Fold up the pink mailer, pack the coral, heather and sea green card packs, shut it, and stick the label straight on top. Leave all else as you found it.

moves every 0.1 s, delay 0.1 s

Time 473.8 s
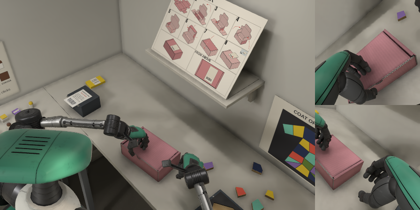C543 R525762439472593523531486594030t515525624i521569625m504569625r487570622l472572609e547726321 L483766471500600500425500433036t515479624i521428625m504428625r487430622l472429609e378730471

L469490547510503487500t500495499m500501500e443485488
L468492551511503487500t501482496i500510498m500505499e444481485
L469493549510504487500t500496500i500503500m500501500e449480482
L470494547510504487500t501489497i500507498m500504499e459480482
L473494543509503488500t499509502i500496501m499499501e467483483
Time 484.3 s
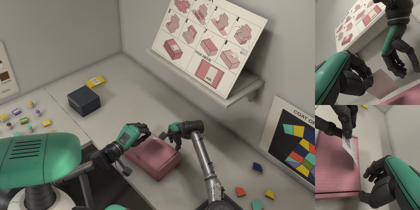C543 R522763472500600500467500594030t515525624i521569625m504569625r487570622l472572609e546725368 L496749471555558560461582458000t516456623i521446625m505446624r488450620l472447609e380773421

L501508501
hold
hold
hold
L497508496500501500500
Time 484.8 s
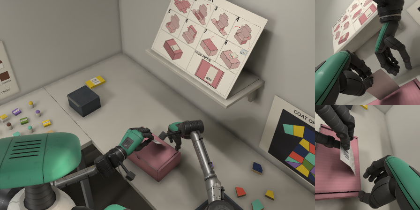C543 R522763472500600500467500594030t515525624i521569625m504569625r487570622l472572609e546725368 L497753470556558560461582458000t516456623i521446625m505446624r488450620l472447609e381774419

L494517493500503500500
L492521491500503500500e482502493
L492518492
L494514494500501500500
L495511496
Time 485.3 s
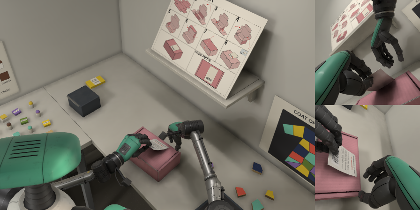C543 R522763472500600500467500594030t515525624i521569625m504569625r487570622l472572609e546725368 L495760467557557558460582459000t516456623i521446625m505446624r488450620l472447609e375775417

L497505498
Lt501488496i499511496
hold
hold
hold
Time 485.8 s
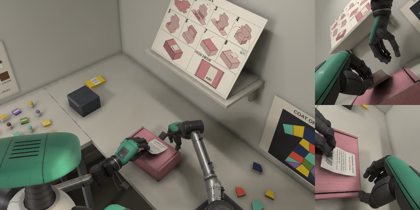C543 R522763472500600500467500594030t515525624i521569625m504569625r487570622l472572609e546725368 L494763466558558558459582459000t515457623i521446625m505446624r488450620l472447609e373776415

L502502503500502500500t502487495i499511495m500507496l500501500
L503505505500504500500
L500509503
L498513499500502500500
L496515496
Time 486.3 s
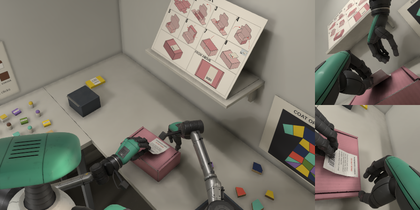C543 R522763472500600500467500594030t515525624i521569625m504569625r487570622l472572609e546725368 L494765467560558556458582460000t515457623i521446625m505447624r488450620l472448609e373775416

L496513496
L498509497
hold
hold
hold
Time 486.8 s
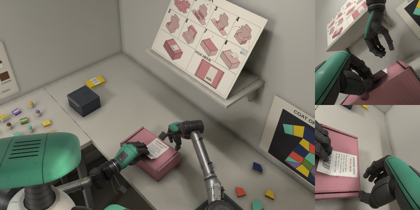C543 R522763472500600500467500594030t515525624i521569625m504569625r487570622l472572609e546725368 L493770466560557555458582461000t515457623i521447625m505447624r488449621l472448609e371776412

R487504507
R474508514
R466511518500501500500
R468511517
R475514513
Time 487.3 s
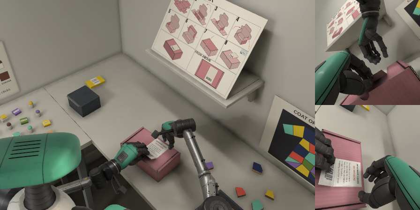C543 R514766477500600500467500595030t515525624i521569625m504569625r487570622l472572609e543726374 L493770466560557555458582461000t516457623i521447625m505447624r488449621l472448609e371776412

R483517508e493504510
R491520504
R497519502 Lt501487495m499506498r500502499
R500514500
L500500500
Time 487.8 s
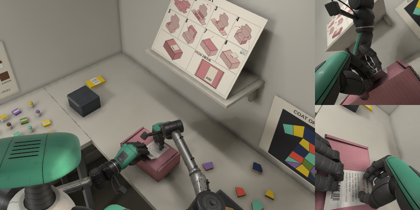C543 R506773481500600500468500595031t515523624i521569625m504568625r487570622l472572609e540729378 L493770466560557555458582461000t516457624i521447625m505447624r488449621l472448609e371776412

Rt500507499i500497499m500499500
Rt501513498i499494499m500497500
Rt502520495i499490498m500496499
Rt502520495 Lt501493498i500506498m501503499
Rt501514497i500497500 Lt501500500i501500500m500501500r500500501
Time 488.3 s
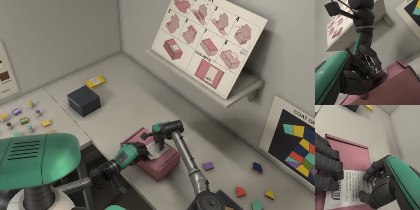C543 R506773480500600500468500595017t515532622i520562624m504566624r487570622l472572609e540729378 L493770465560557556458582461000t515458624i521447625m503447625r488449620l472448609e371776412

Rt500500501i500503501m500501501 Lt500501500i500499500m500499500r500499500l500499500
Rt498483505i501513504m500508504 Lt500501500i499498500m500498500r500498500l500498500
Rt498482505i501516504m500510504 Lt499502500i499497500m500497500r500497500l500497500
Rt498479504i501517504m500511504 Lt500503500i500497500m500497500r500496500l500496500
Rt498480503i501515503 Lt500508500i500494500m500493500r500491500l500491500
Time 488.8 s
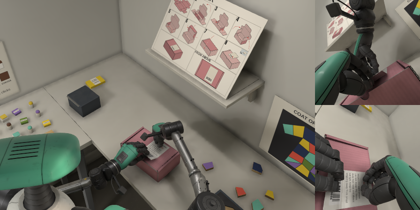C543 R505773481499600501468498595013t516536622i521562624m504565624r487570622l472572609e540729378 L493770465560557556458582461000t515460624i520445625m504445625r488447621l473446609e371776412

R501501502500500500500t499480503i501513502m501508503 Lt500509500
Rt499482502 L501501501t499509499r500494501l500493500
Rt499487501 Lt499508500i500498501
Rt499494500i499495499m500502500 Lt499508501
Rt499498500i499492499
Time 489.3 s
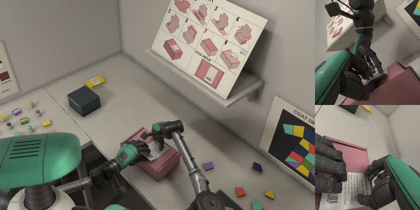C543 R505772482499600502468498595045t515516625i522578627m505573627r487570622l472572609e540729378 L493770466560557555458582461013t516467623i520438625m504438625r488438621l473436609e371776412

R501503499t500501500i499492499m499501500 L499502500t499508502
R501508498499500500500t500503501m499500500
R502514496498500499500t500505501m499499500 L498503500
R503516495497500499500t501507500m499498500 L498503500t499508502
R502517497t501507500m500497500 L498502500
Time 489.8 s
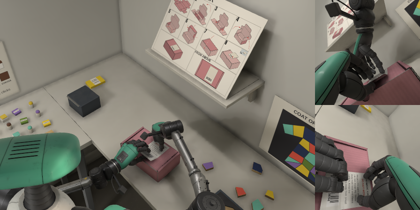C543 R505772481500600501468499595040t514516625i521570625m504573626r487570622l472572609e540729378 L493769466560557556458582461015t515468624i520438626m504438625r488438622l473435609e371776412

R502517498t501507500m500496500 L494499497
Rt502508499m500495500 L490494492t498508501
Rt502509499m500495500 L486489489
Rt500511499m500497500 L482484487
R502515499t500511498m500496500 L477484499t499499500
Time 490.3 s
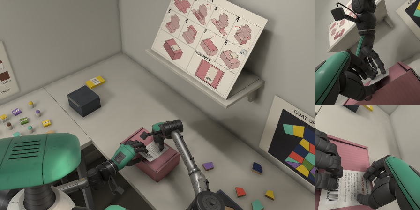C543 R506773481500600500468500595037t516518625i521570625m504571625r487570622l472572609e540729379 L490767463560557555458582461021t515474625i520438626m504438625r488438622l473435609e368776412

R502514499t500512498 L471484512t501495499
R500507498t500512498i501499500 L465483522t501494499e464481516
R498498495t500511498 L463482524e462477517
R491496489t500507499m501499500 L468484520e468479513
R485497482t500498501m501501500 L478488512t500499500e478485507
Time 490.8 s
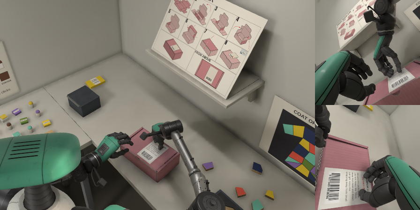C543 R505772479500600499468501595023t515531623i521569625m504567625r487570622l472572609e541729377 L472758469560558555458582461017t515470624i520438626m504438625r488438622l473435609e349767418

R486505483t500494501m500502500 L488494505
R493514491t500494501
R498515498t500496500
Ri500501500
R498506497t500497501m500502501
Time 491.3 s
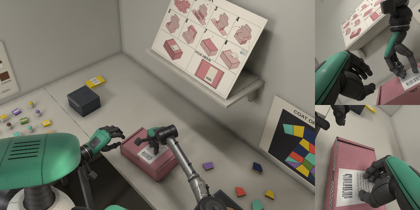C543 R501773475500600501468499595027t515526624i521568625m504568625r487570622l472572609e542730374 L468755471560558555458582461016t515469624i520438626m504438625r488438622l473435609e346765418

R496497495m500503501
R490494489i500501501
R484494483m500502501 L500499500
R485503483m501500500
R491513489t500501500m500499500
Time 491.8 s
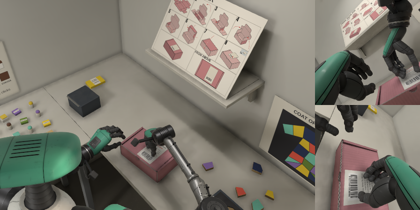C543 R497772471500600499468501595032t515523625i521570626m504570626r487570622l472572609e543730373 L468756471560558555458582461016t515469624i520438626m504438625r488438622l473435609e346765419

R496516496
R499514499
R500515499
hold
Rt501502499
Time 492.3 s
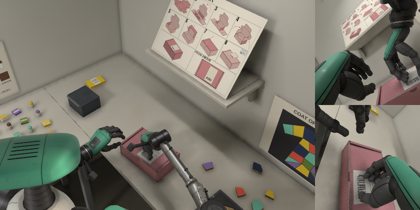C543 R494773468500600501468499595031t514523625i521569626m504569625r487570622l472572609e543731371 L468756471560558555458582461016t515469624i520438626m504438625r488438622l473435609e346765418

Ri500500499
hold
Rt502503500
hold
Rt502504500
Ri501500501
Rm501501501 L501501503
Rm501501502 L501502504
Rt502505501
